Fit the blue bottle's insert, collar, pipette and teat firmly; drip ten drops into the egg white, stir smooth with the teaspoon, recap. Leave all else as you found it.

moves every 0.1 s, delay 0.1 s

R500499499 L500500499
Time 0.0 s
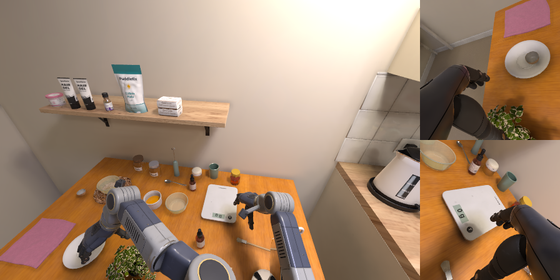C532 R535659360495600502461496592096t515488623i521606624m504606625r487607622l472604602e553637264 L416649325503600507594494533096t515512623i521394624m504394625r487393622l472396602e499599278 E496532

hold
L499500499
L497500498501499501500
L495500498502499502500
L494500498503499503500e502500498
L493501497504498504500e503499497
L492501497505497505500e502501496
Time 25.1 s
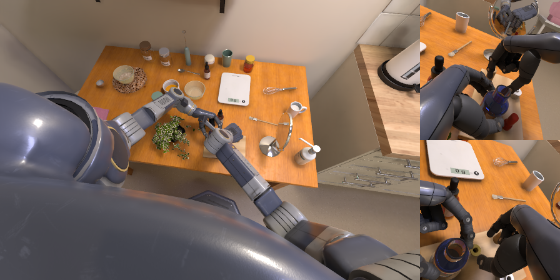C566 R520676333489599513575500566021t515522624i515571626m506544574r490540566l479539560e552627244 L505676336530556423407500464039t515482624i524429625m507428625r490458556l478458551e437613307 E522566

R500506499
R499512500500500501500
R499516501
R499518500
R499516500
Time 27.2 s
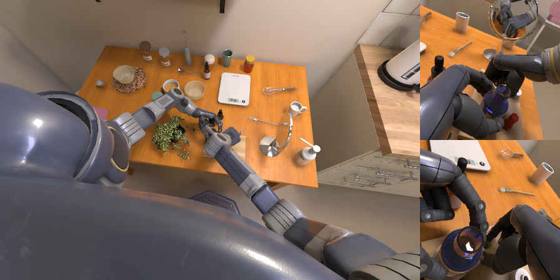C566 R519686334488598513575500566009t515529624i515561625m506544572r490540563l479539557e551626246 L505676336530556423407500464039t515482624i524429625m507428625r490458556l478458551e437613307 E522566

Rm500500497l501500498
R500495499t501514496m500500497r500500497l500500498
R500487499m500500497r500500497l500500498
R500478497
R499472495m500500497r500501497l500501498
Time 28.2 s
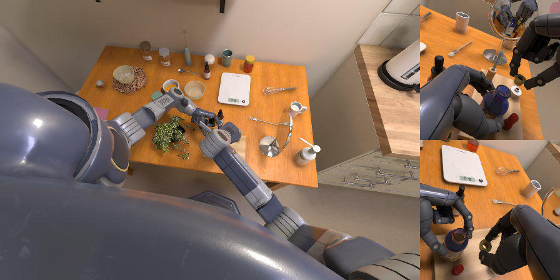C566 R513661326487598512567500574008t515529624i515561626m506545564r490541557l478541552e552627241 L505676336530556423407500464039t515482624i524429625m507428625r490458556l478458551e437613307 E522566

R485478505500488500500i503485494m500501499r499501499l500500499
R487491518500489500500
R489503527500489500500
R493510524500492500500
R497514512501496500500
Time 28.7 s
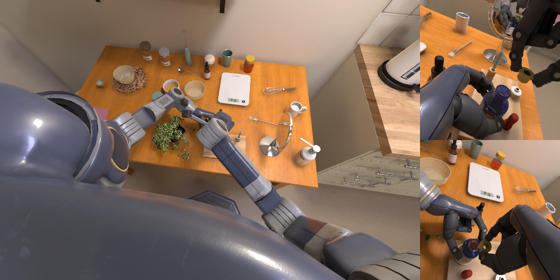C566 R506655333485598508550500587009t515529624i516561625m507545562r490542556l478541551e551626247 L505676336530556423407500464039t515482624i524429625m507428625r490458556l478458551e437613307 E522566

R499512502
R501506498
hold
hold
hold
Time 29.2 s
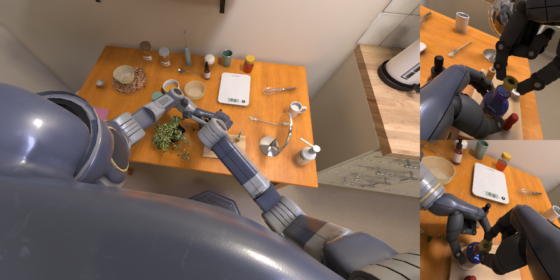C566 R505659335485598509548500588009t515529624i516561625m507545562r490542556l478541551e551626248 L505676336530556423407500464039t515482624i524429625m507428625r490458556l478458551e437613307 E522566

R500504499
R500509500t502514496i501486495r500501500
R501510499
R501509499 Lt502485497i499507499r500499500
R501506499
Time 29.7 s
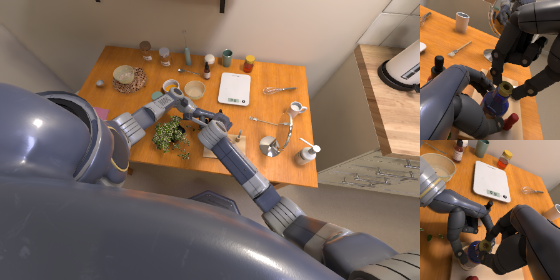C566 R505663335485598509548500588009t515529624i515561625m507545562r490543556l478541551e551626247 L505676336530556423407500464039t515482624i524429625m507428625r490458556l478458551e437613307 E522566

hold
R500500498
hold
Rt502511497i502490497 Lt502482496i499509498m499509498
Rt500504499i500496499 Lt503472493i498513497m499513496l501500501
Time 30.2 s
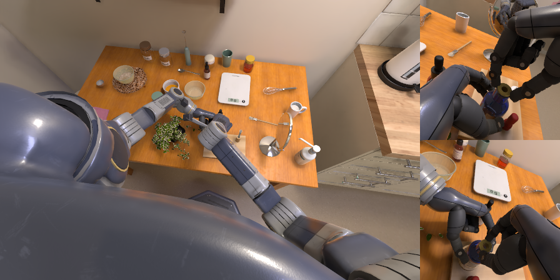C566 R505664335485598509548500588009t515529624i515561625m507545562r490543556l478541551e551626247 L505676336530556423407500464039t515482624i524429625m507428625r490457556l478458551e437613307 E522566

Rt500499500i500501500 Lt503471492i498514496
Rt500498500i500502500 Lt503470491i498515496m500515495
Rt500497500i500503500
Rt500496500i500504500
Rt500493500i500509500m500499505r500498503l501499504
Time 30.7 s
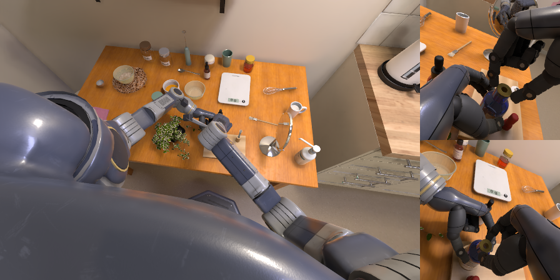C566 R505664335485598509548500588014t515526624i515564625m507545562r490543556l478541551e551626247 L505676336530556423407500464038t515481624i524429625m507428625r490457556l478458551e437613307 E522566

Rt500496500m500497506r500498506l500499503
Rm500499508r500500505l501498506
Rm500500507r500500502l500499503
R501498499r500500502l500500503
R500494499m500500503r500500502l500500502
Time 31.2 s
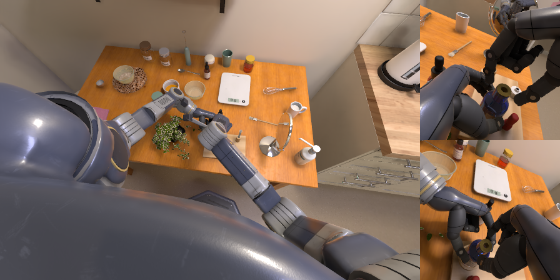C566 R505664335485598509548500588022t515522624i515573625m507544572r490542562l478539556e551626247 L505676336530556423407500464038t515481624i524429625m507428625r490457556l478458551e437613307 E522566

R500490497r500500502
R497491493r500500502l501500502
R494495488m500500501
R493498486r500500502l501500501
R494499487r500499501
